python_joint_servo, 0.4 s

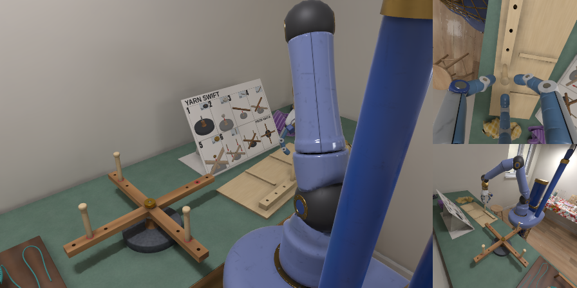R joints 23 23 -31 109 15 52 -47, 342 -316 967, 0 0 -100, 97 -24 0, 38, tips 0 -27 146, 23 13 146, -24 14 147. Torso joints 530. Base. Camera -169 472 1471, 67 -58 -47, -65 -76 1
arm.servo_j([0.393, 0.398, -0.547, 1.903, 0.258, 0.912, -0.827])
arm.gripper.move(0.038)
arm.move_thumb(0.000, -0.027, 0.146)
arm.move_index(0.023, 0.013, 0.146)
arm.move_middle(-0.024, 0.014, 0.147)
torso.move(0.530)
base.move(0.000, 0.000, 0.000)

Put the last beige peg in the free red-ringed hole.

arm.servo_j([0.422, 0.458, -0.515, 1.943, 0.304, 0.816, -0.865])
arm.move_middle(-0.024, 0.015, 0.147)
